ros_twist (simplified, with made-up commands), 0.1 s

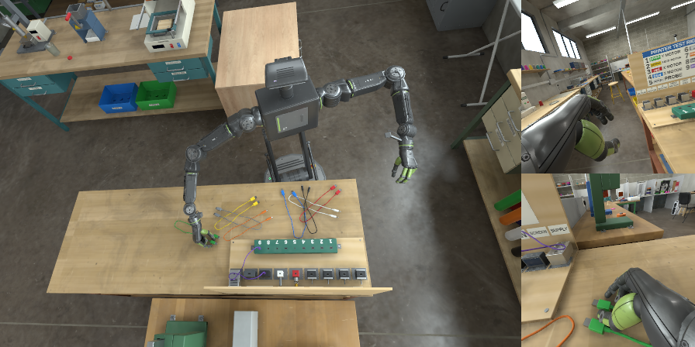R 489 -592 14, 40 53 -74, 80 -60 0, 13, tips 15 27 124, 15 66 126, 6 44 74, -10 40 66, -21 40 59. L 501 381 229, 43 -45 -78, -88 0 -48, 34, tips 15 -22 124, 24 -71 125, 6 -71 125, -10 -40 66, -21 -39 59. Base. Camera 929 -197 1492, -46 -2 -89, 24 96 -15

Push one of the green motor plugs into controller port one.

right_twist: {linear: {x: 0.000, y: 0.000, z: 0.000}, angular: {x: 0.00, y: 0.00, z: 0.00}}
right_gripper: {position: 0.013}
right_thumb: {thumb_x: 0.000, thumb_y: 0.000, thumb_z: 0.000}
right_index: {index_x: 0.000, index_y: 0.000, index_z: 0.000}
right_middle: {middle_x: 0.000, middle_y: 0.000, middle_z: 0.000}
right_ring: {ring_x: 0.000, ring_y: 0.000, ring_z: 0.000}
right_little: {little_x: 0.000, little_y: 0.000, little_z: 0.000}
left_twist: {linear: {x: 0.000, y: 0.000, z: 0.000}, angular: {x: 0.00, y: 0.00, z: 0.00}}
left_gripper: {position: 0.034}
left_thumb: {thumb_x: 0.000, thumb_y: 0.000, thumb_z: 0.000}
left_index: {index_x: 0.000, index_y: 0.000, index_z: 0.000}
left_middle: {middle_x: 0.000, middle_y: 0.000, middle_z: 0.000}
left_ring: {ring_x: 0.000, ring_y: 0.000, ring_z: 0.000}
left_little: {little_x: 0.000, little_y: 0.000, little_z: 0.000}
cmd_vel: {linear: {x: 0.000, y: 0.000}, angular: {z: 0.00}}
